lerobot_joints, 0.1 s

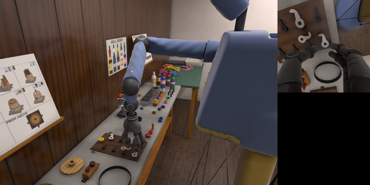R joints 97 -11 -111 107 -67 1 35, 473 270 80, -1 -1 -100, -99 14 1, 34, tips 0 -29 177, 15 28 178, -15 27 178. Torso joints 748. Base. Camera 10 971 736, 48 -80 -36, -86 -51 -1
{"j1.pos": 96.7, "j2.pos": -10.6, "j3.pos": -110.5, "j4.pos": 107.2, "j5.pos": -67.4, "j6.pos": 0.5, "j7.pos": 34.9, "grip.pos": 22, "thumb_x.pos": 0.0, "thumb_y.pos": -29.0, "thumb_z.pos": 176.7, "index_x.pos": 15.2, "index_y.pos": 27.6, "index_z.pos": 178.1, "middle_x.pos": -15.2, "middle_y.pos": 27.3, "middle_z.pos": 178.1, "t1.pos": 748.3, "forward.pos": 0.0, "left.pos": 0.0, "turn_left.pos": 0.0}

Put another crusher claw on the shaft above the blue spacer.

{"j1.pos": 95.9, "j2.pos": -10.8, "j3.pos": -111.1, "j4.pos": 106.8, "j5.pos": -66.9, "j6.pos": -0.4, "j7.pos": 34.7, "grip.pos": 22, "thumb_x.pos": 0.0, "thumb_y.pos": -28.5, "thumb_z.pos": 176.7, "index_x.pos": 15.2, "index_y.pos": 27.7, "index_z.pos": 178.0, "middle_x.pos": -15.2, "middle_y.pos": 26.9, "middle_z.pos": 178.0, "t1.pos": 748.4, "forward.pos": 0.0, "left.pos": 0.0, "turn_left.pos": 0.0}
